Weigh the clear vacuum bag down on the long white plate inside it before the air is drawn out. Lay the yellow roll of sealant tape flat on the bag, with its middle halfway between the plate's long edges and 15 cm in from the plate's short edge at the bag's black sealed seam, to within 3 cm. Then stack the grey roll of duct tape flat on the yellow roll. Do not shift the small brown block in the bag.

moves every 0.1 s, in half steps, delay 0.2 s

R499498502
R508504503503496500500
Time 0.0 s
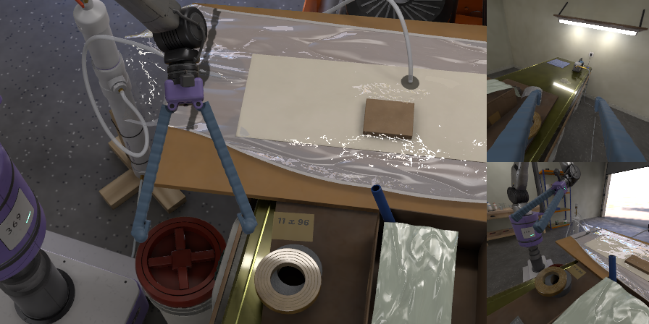C559 R451833407505550413401493491190e389691482

R521516506508488503500
R535530506514480505500
R550542510518474506500
R556550512520470507500
R559552511521468508500
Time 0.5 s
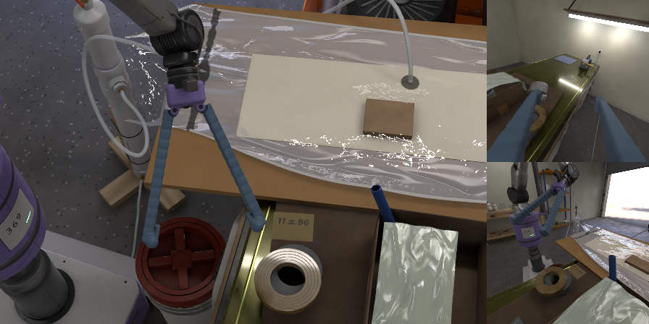C559 R456838408510554417402492483190e388690480

R556550512522468507500
R554550511522468507500
R554550508522468507500
R555552506522468507500
R554554505524468505500
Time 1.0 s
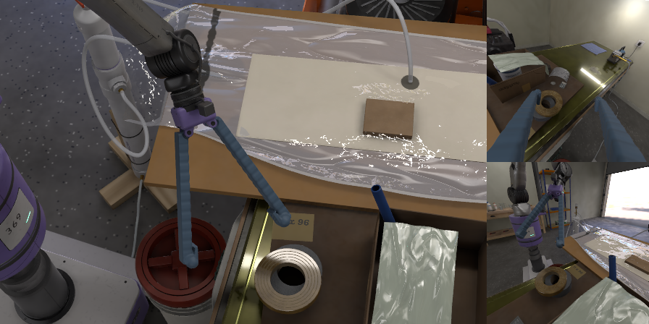C559 R471852411527569433412490454190e387688472

R552554504524468505500
R547552500522470507500
R542552497521472506500
R532544497518476503500
R519528494512482501500
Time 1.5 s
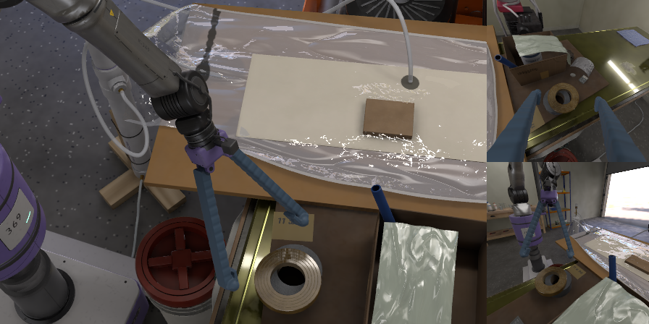C559 R487870412537584460431495428190e390689457

R511512496507490500500
hold
R500498500
hold
hold
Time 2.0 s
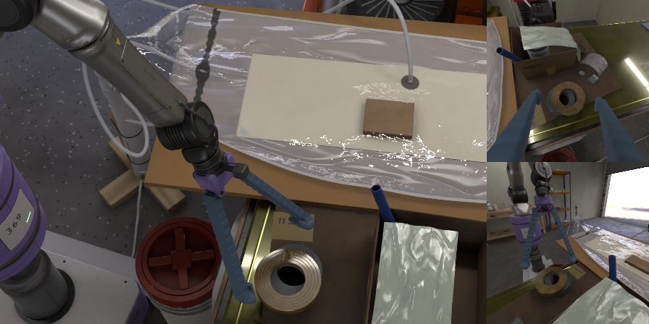C559 R492876411539587471439500420190e394692448

hold
hold
R497494500
hold
hold
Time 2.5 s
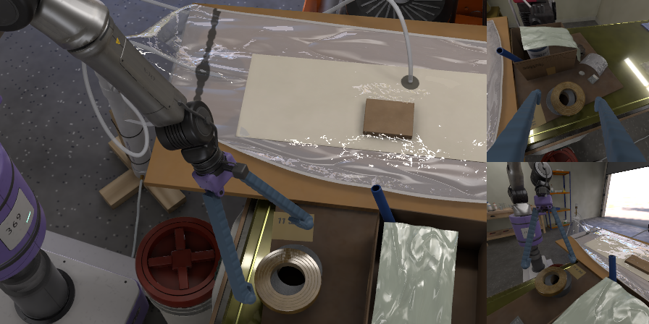C559 R492876411539587470439500420190e394692448

hold
R504510495
R510524490
R518540486
R521544486
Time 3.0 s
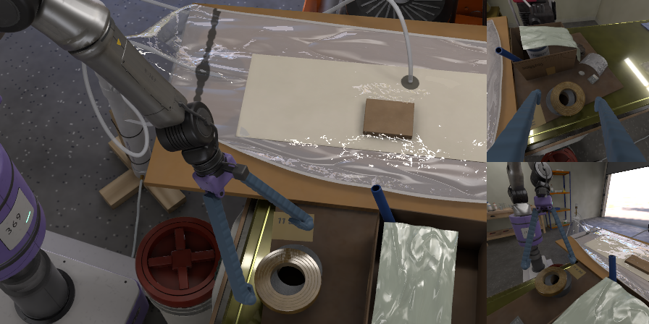C559 R492878410539587470439500420190e394693448

R518540486
R514532488
R512520491
R509512494
hold
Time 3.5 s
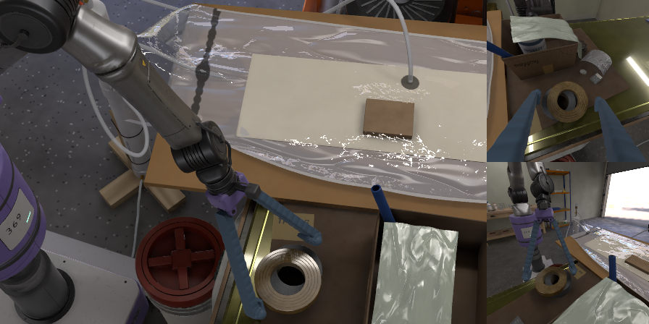C559 R497890406539587470439500421190e404702444

hold
hold
R497496500500500500460
R497498500500500500460
R500496500500500500460
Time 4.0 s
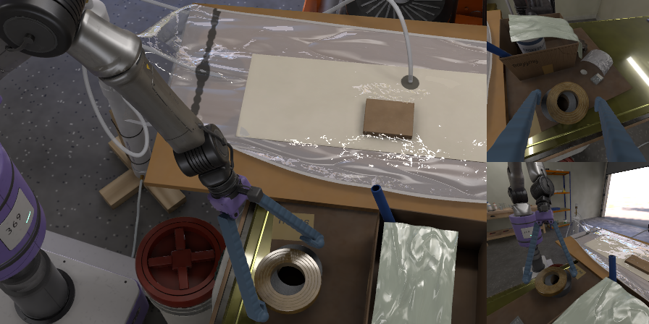C559 R498891406539587470439500421190e406703444

R500496500500500500479
hold
hold
R497494500
R497484500
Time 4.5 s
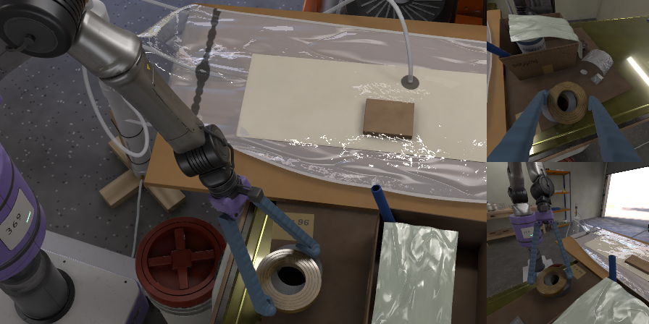C559 R498891405539587471439500421145e406703444

R499472502
R498458509500500500492
R501450516
R500460523
R501474526500500500504
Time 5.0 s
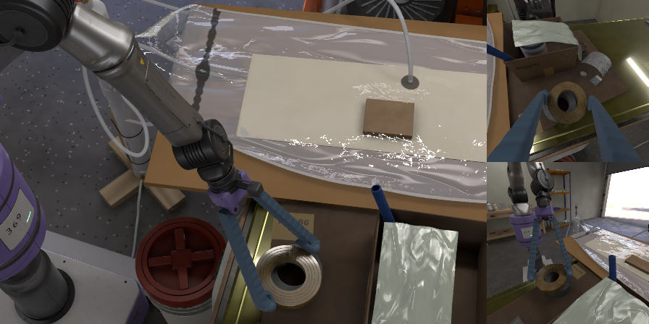C559 R498885406539587471439500421143e403700445

R500486517
R498492506
hold
hold
hold
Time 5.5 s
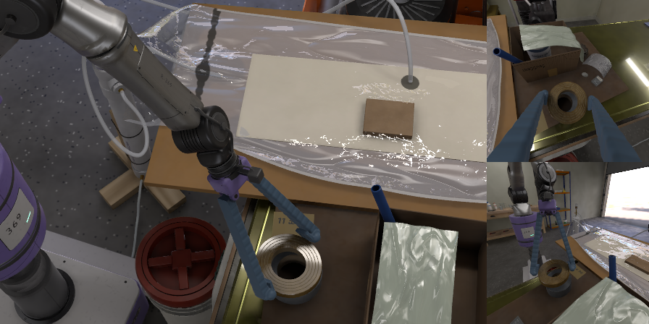C559 R498881411538587470439500421143e400697448

hold
R500496520498496499500
R502496544498492499500
R503496572500490500500
R506496592502486501500
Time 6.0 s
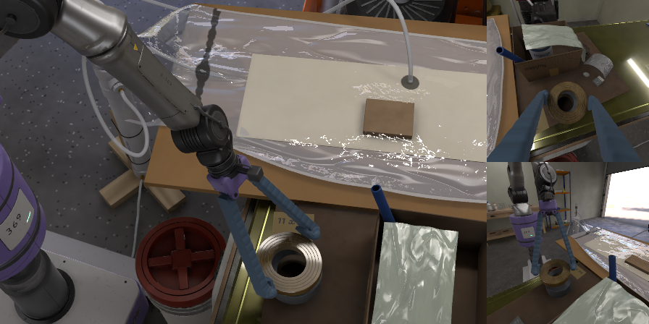C559 R498881413540587471441500419143e400697448

R508498606502484501500
R508498610503482500500
R508498610503482500500
R508496610503482500500
R508498610503482500500
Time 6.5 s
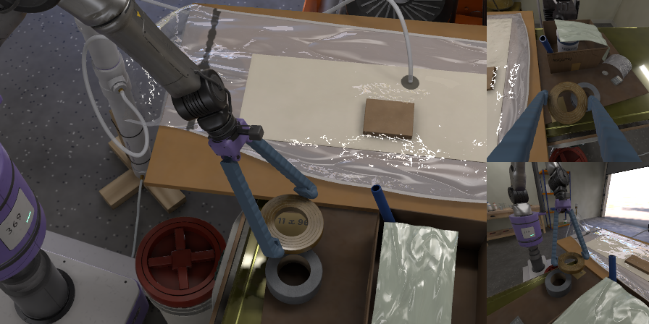C559 R501881440543587476452499412143e400697461

R508498610503482500500
R508498610503482500500
R509496612503482500500
R510496610503482500500
R509498609502482501500
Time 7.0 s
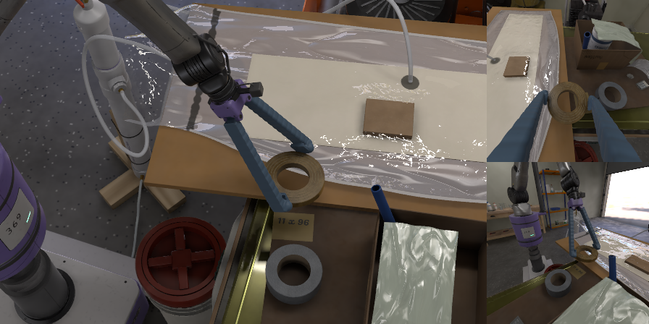C559 R503882471546587483467499406143e399698475

R509498609503482500500
R510494610503482500500
R509494609503482500500
R510496610501482498500
R509498612501482498500
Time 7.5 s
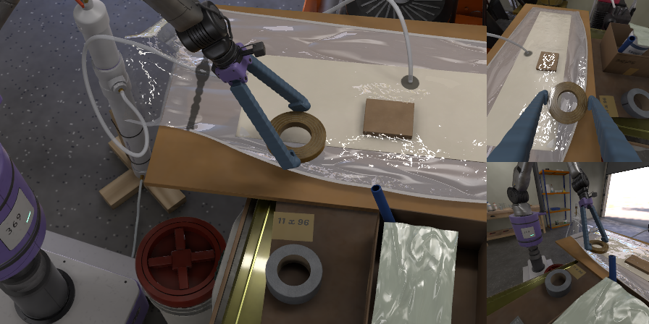C559 R506883501548587491483499402143e399700489

R510498610503482500500
R509504602503486500500
R509516589503488500500
R509526572
R505534554503494500500
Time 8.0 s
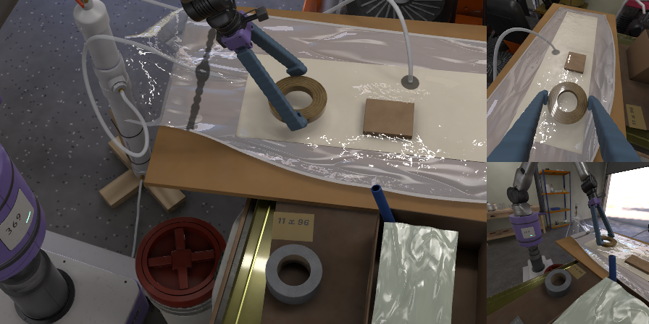C559 R508885530548588498497499400143e399705503

R503536530
R500534513
R498524503
R497516500
hold
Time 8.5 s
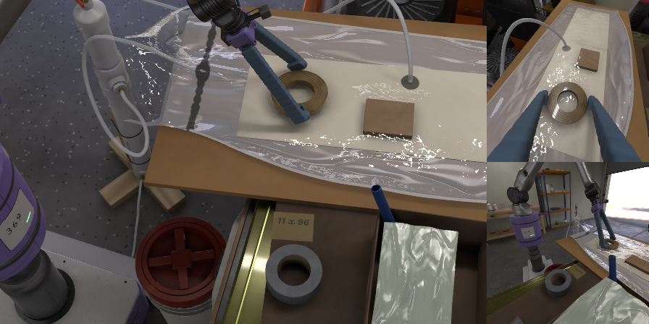C559 R509896540548588500500500400143e404714510

hold
hold
hold
hold
R499498502500500500540
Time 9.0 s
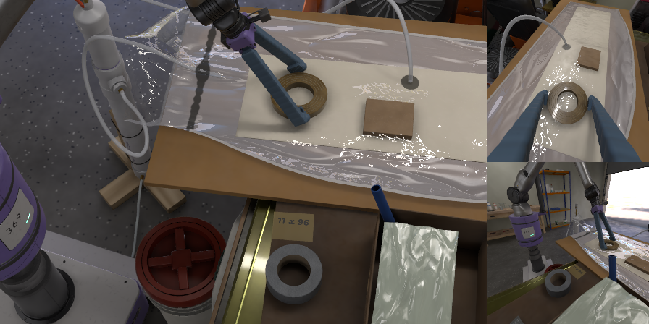C559 R509897540549587500500500400143e405715511

R499498502500500500540
R500498500500500500540
R498498499501500498526
hold
hold
